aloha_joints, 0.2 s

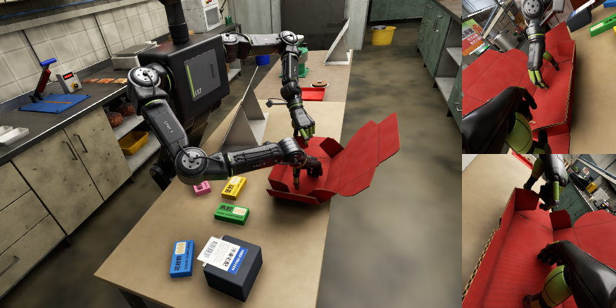R joints 54 20 -73 78 77 -53 -37, 478 23 797, 2 1 -100, 13 99 1, 73, tips 15 3 124, 20 91 125, 4 90 125, -13 92 122, -28 93 108. L joints 72 67 -109 124 22 -27 54, 396 177 841, 13 -11 -99, -75 64 -17, 28, tips 16 -17 107, 16 -76 107, 6 -43 75, -10 -40 66, -22 -39 59. Torso joints 439. Base. Camera 782 -686 1455, -55 62 -56, 80 59 -14
[1.251, 1.167, -1.900, 2.158, 0.387, -0.478, 0.936, 0.29, 0.016, -0.017, 0.107, 0.016, -0.076, 0.107, 0.006, -0.043, 0.075, -0.010, -0.040, 0.066, -0.022, -0.039, 0.059, 0.944, 0.350, -1.272, 1.354, 1.352, -0.928, -0.640, 0.76, 0.015, 0.003, 0.124, 0.020, 0.091, 0.125, 0.004, 0.090, 0.125, -0.013, 0.092, 0.122, -0.028, 0.093, 0.108, 0.439, 0.000, 0.000, 0.000]

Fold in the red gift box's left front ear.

[1.433, 1.014, -2.035, 2.105, 0.654, -0.495, 0.762, 0.28, 0.017, -0.018, 0.106, 0.016, -0.076, 0.107, 0.006, -0.043, 0.075, -0.010, -0.040, 0.067, -0.021, -0.039, 0.059, 0.934, 0.339, -1.279, 1.327, 1.355, -0.923, -0.657, 0.73, 0.013, 0.009, 0.125, 0.021, 0.091, 0.125, 0.003, 0.098, 0.127, -0.013, 0.091, 0.122, -0.028, 0.092, 0.108, 0.438, 0.000, 0.000, 0.000]
